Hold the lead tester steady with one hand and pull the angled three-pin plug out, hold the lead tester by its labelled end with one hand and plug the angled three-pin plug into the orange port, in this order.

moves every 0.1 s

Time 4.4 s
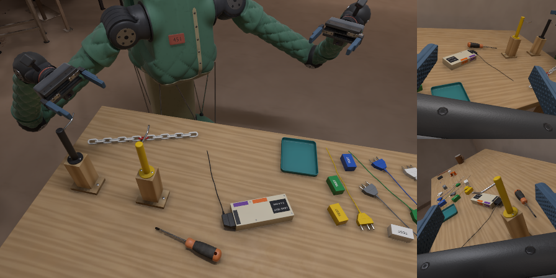C548 R420621391584509446446517418110e309711471 L590619453437507422422503563110e633707580

R500499501 L500499501
R504497503500499501500 L498501495501501499500
R511495505500498503500 L494504486502502498500
R520492508501496505500 L489507474504503496500
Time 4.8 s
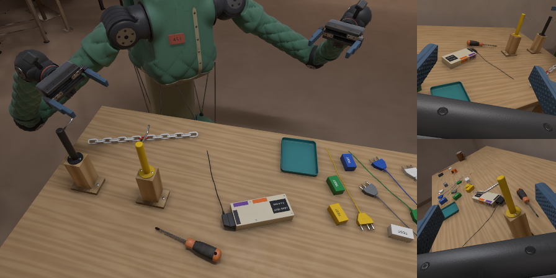C548 R423620392585511448447516417110e308709469 L589621448436510424424503565110e634706577

R527491511502495506500 L485511465506504494500
R533492513502493507500 L483514458507505492500
R538493515502492509500 L482516454507506492500
R542495516502492511500e480425472 L481517452507507491500
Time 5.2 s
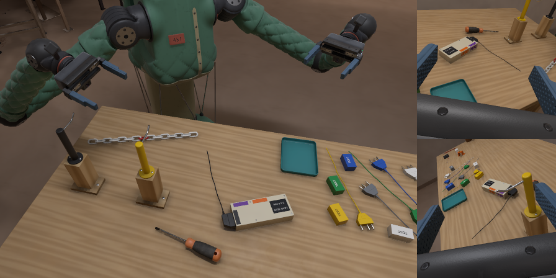C548 R437617397587523457454513412110e303691459 L582627430432524431430504571110e636700561

R543499517502493511500e483417474 L482518453507507491500
R539502516502494510500e489422477 L484516458506506492500
R534504513502495509500 L486515463505506493500
R529505511502496508500 L488513467505505493500
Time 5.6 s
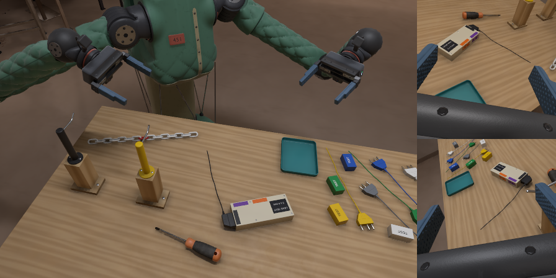C548 R453619402586537465459509409110e297659450 L575634412429537440437505578110e634695541

R526506511502497508500 L489512470504505493500
R526508510502497508500 L489512470504505493500
R525510509502497508500e506403499 L490513471504505494500
R527512509502497509468e516410493 L490514468504506493490
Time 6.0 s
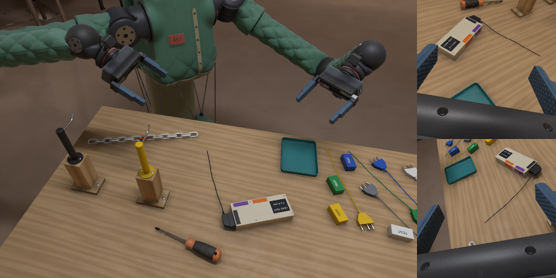C548 R463623406583547469462507408110e296623449 L571640399429547448444506583110e631691527

R530516510502496510500e526417486 L489517464505507492500
R533519510502496510500e536418482 L487519460505507491500
R534524510502496511500 L486523457505508490500
R533527510501497511500 L486524456505509489500
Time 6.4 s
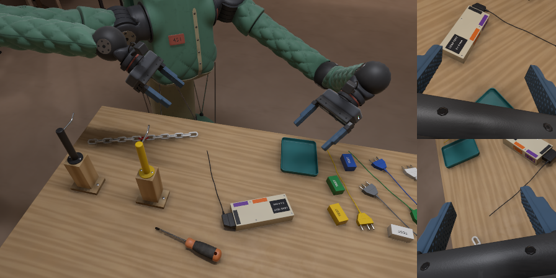C548 R477633409576560475466504406078e308590444 L566649382430560461455506589100e625685510

R532530509501497512500 L485526456506510489500
R529532508502497512500 L485527458506510489500
R527533507502497511500 L485530459506510488500e468481453
R522532505502498509500 L487532463505509488500
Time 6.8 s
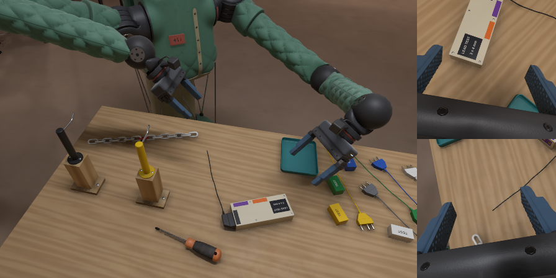C548 R487645411567571479468501405078e331567435 L561660366435572475468504595100e615677491

R518530504501498508500 L486533470505509489500
R513524502501498507500 L490531479505508490500
R508517502501499505500 L493524488503506493500
R505511502 L495515495502503495500
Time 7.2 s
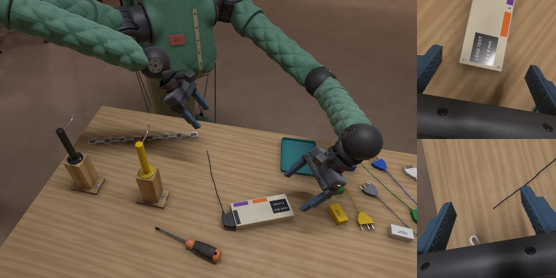C548 R493657412560578482471500404078e346559429 L556674355443581488480500598100e605671480

R502505502500500501500 L497507500
hold
L501499502
hold
hold
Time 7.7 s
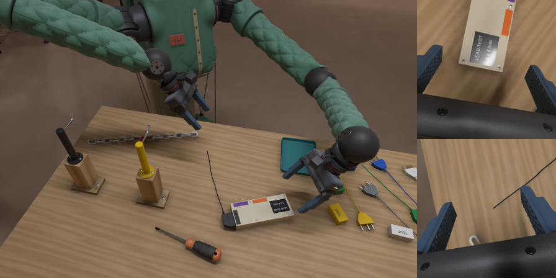C548 R494658412559579482471500404078e347559428 L555675355444582489480500598100e605671479

hold
R501497502 L500497502
R501497503
hold
hold
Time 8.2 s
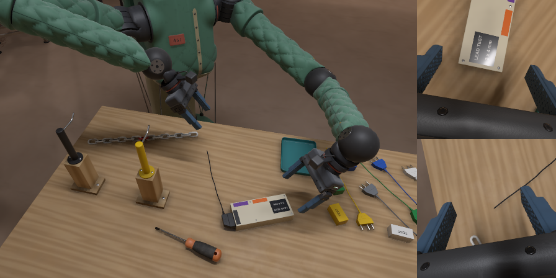C548 R494657412559579482471500404078e347558429 L555675355444582489480500598100e605671479

hold
L499505501500501500490
L497511500
L494518500
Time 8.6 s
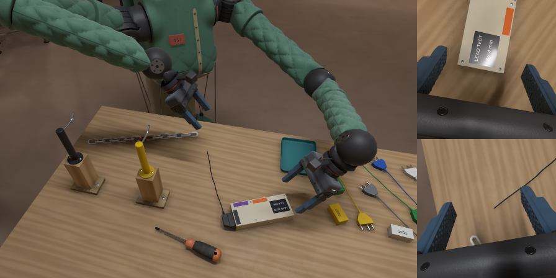C548 R494657412559579482471500404078e347559428 L555678355444582490481500598090e604672479

L493521499
L492524499
L493524500
L494522500
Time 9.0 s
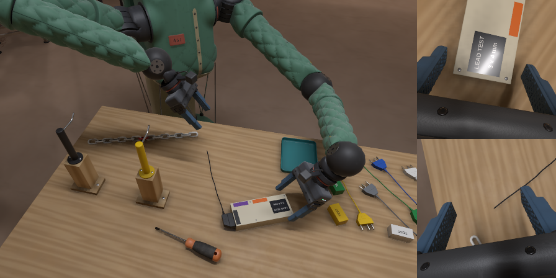C548 R494657412559579482471500404078e348558428 L551689354444582490481499598090e603677480

L495517500
L496512500
L497509501
hold
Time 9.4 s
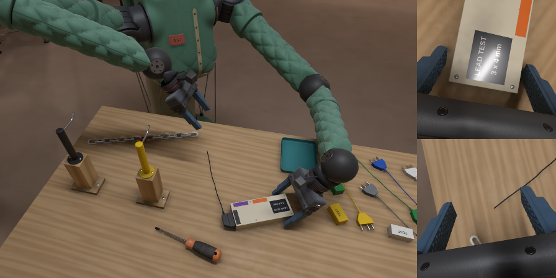C548 R494657412559579482471500404078e348558429 L550694354444582490481500598090e602680480

hold
hold
L500499501499500500460
L500499501499500500460
L500499502500500500460
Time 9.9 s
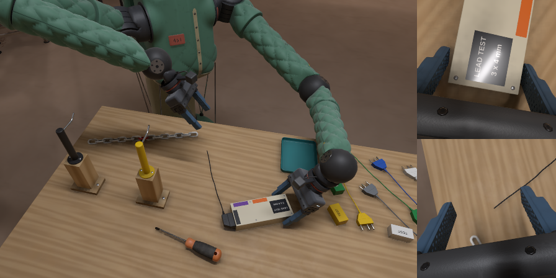C548 R494657412559579482471500404078e348558429 L550695354444582489481500598084e602681480

L501498502500500500460
L501498501500500500490
L500498501500500500490
R501500500 L499498503500501500490
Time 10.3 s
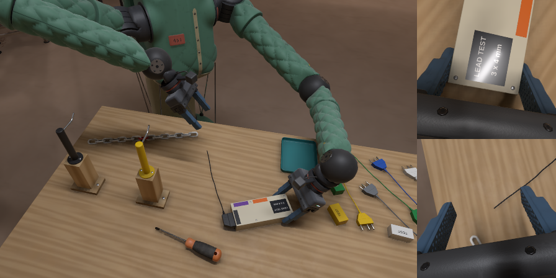C548 R494657412559579482471500404078e348558429 L550695354444582489481500598072e602681480

R501503498 L499498506500504500500e493503496
R501506495 L498498511500508500500
R502508493 L496498516500510501500
R502510491 L494498521500512500500
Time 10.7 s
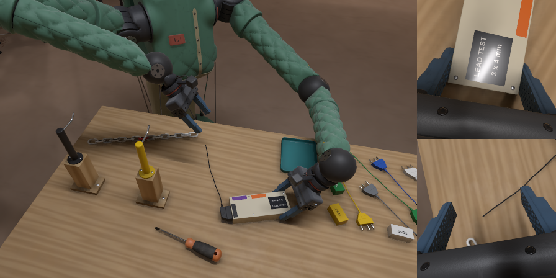C548 R494659410559579482471500404078e349559427 L549695356444582493488500599072e602682481

R503512491 L493498527500513500500
R502513490 L492498532500514500500
R502513489 L491498536500514501500
R502512490 L490498537500513500500
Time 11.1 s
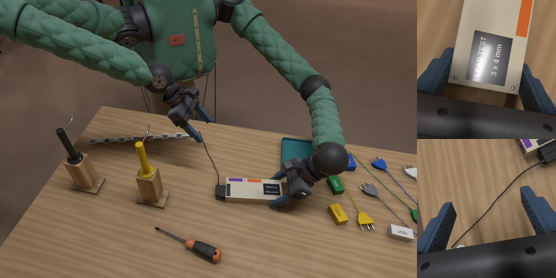C548 R495665405559579482471500404078e351562423 L545695369444582505509501600072e605684485

R503511491 L490498539501512500500
R502509493 L490498538501511500500e513499512
R502507494 L492498533500509501500e514495511
R501505495 L495498526500507500500e510496508
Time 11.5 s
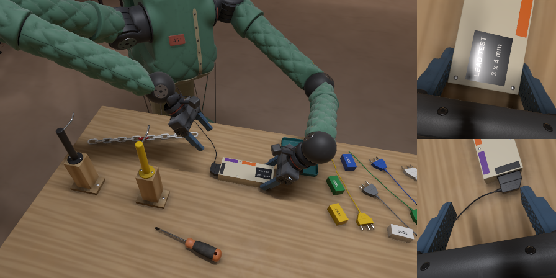C548 R496670401559579482471500404078e353564420 L541695384445582513524500597072e611684491

R501504497 L496498519500505500500
R501503498 L497498513500503500500
hold
hold
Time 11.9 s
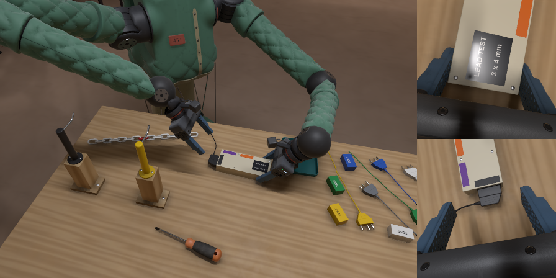C548 R496672399559579482471500404078e354565419 L540694389446583516529500596072e613684493

hold
hold
R502505501500500500475
R505512501
R507519500500499500500
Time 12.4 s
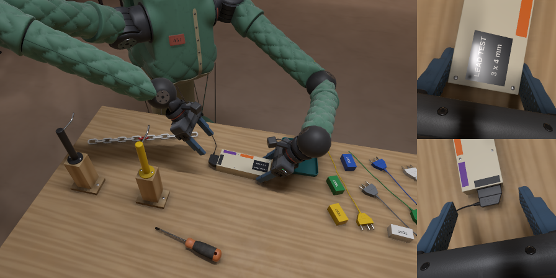C548 R497674399559579482471500404063e355567418 L540694389446583516529500596072e613684493

R508522499
R508524498
R508523499
R508520500499500500500
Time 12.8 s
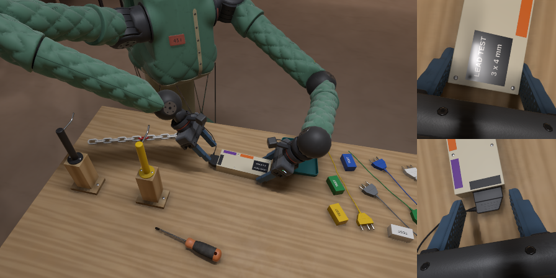C548 R500684398559579483472500404053e360574411 L540695389446582516529500596072e613684493

R507517500
R505512500
R503509501
R502504501
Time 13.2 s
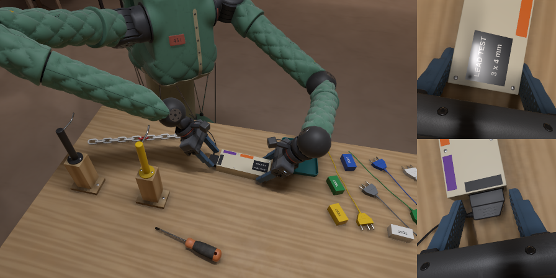C548 R502690398559579482471500404053e362580407 L540694389446582516529500596072e613684493

hold
hold
R500498502500500500460
R500498501500500500460
R500499501500500500460
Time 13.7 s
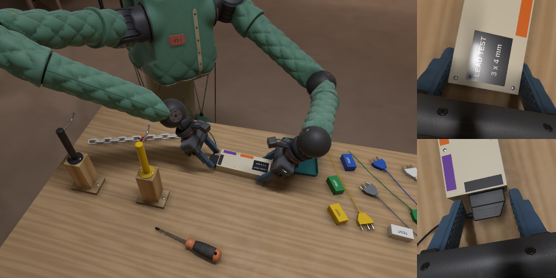C548 R502691398559579482472500404046e362580406 L540694389446583516529500596072e613684493

R501499501500500500460
R501499502500500500490
R501499502500500500490
R500499502500499500490
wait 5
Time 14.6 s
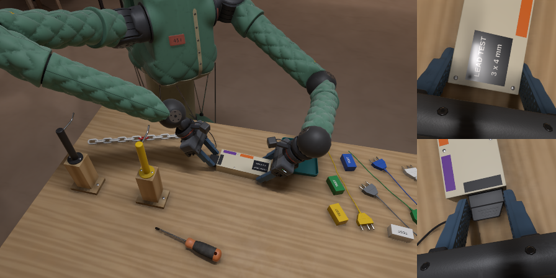C548 R502691398559578482471500404040e362580406 L540694389446583516529500596072e613684493

R499499502500500501500 L501499501
R497499503 L502499501
R495499503 L503499500
R492498504 L504499500
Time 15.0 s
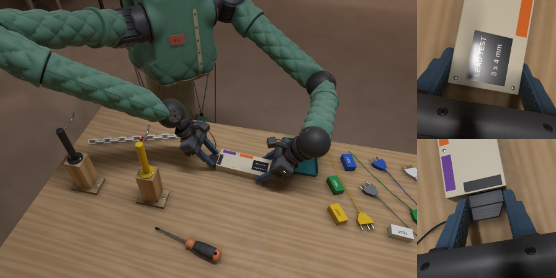C548 R502690398560578482471500404040e362580407 L539695389446582516529500596072e613685493

R489499505500500502500
R487499506 L506499500
R487499506 L505499500
R490498505500499500500 L501499501
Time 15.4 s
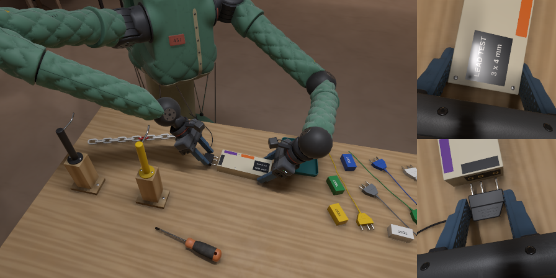C548 R497691399558579482471500404040e358580408 L540695389445582516529500596072e613684493

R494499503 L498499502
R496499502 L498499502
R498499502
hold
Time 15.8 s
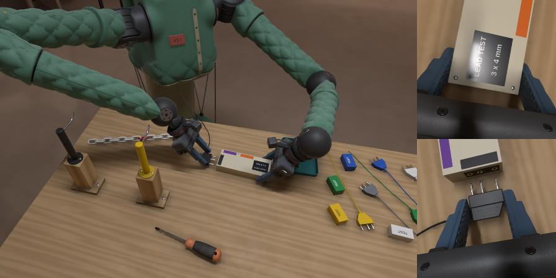C548 R496691400559579483472500404040e356581409 L540695389446582516529500596072e613685493

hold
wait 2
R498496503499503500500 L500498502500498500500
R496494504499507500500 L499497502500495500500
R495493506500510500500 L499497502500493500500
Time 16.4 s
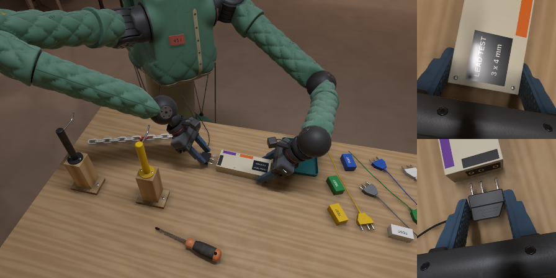C548 R495690400558579480468499405040e353583409 L540694389445582515526500597072e613685494

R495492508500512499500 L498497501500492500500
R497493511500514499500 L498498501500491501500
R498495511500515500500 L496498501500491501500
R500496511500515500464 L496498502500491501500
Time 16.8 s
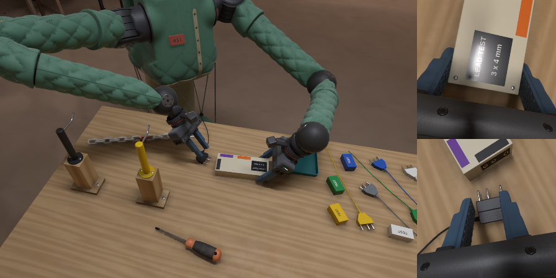C548 R493687404554578469450500413030e352588408 L538694389444582508514500599072e615686497

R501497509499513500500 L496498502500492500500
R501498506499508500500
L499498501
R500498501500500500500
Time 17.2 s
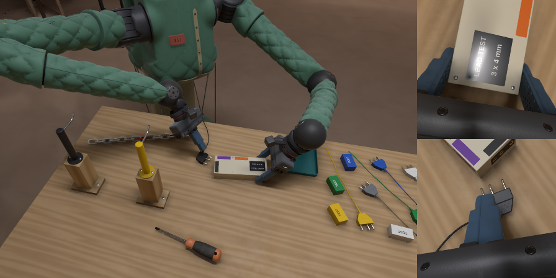C548 R493687406550578462440500420000e355589406 L537694389444582504507500600072e615687498

hold
hold
R500500499500497500540
R499501497500494500540
